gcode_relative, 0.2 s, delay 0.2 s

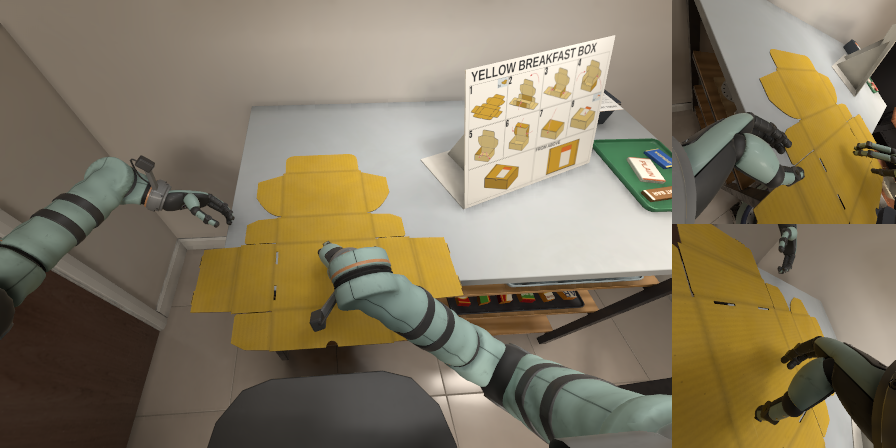R 354 -26 896, 6 -16 -99, 91 41 -1, 65, tips 13 1 105, 17 78 106, 3 78 106. L 486 209 914, -62 -75 -24, -70 40 59, 30, tips 12 -18 105, 17 -60 106, 4 -61 105. Base. Camera 113 -3 1402, 58 -5 -81, -7 -100 1

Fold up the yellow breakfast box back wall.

T1 G91 G1 X0.0 Y0.0 Z0.0 A0.0 B0.0 C0.0 S64.5
T2 G91 G1 X-0.1 Y0.3 Z0.0 A-0.2 B0.1 C-0.1 S29.6
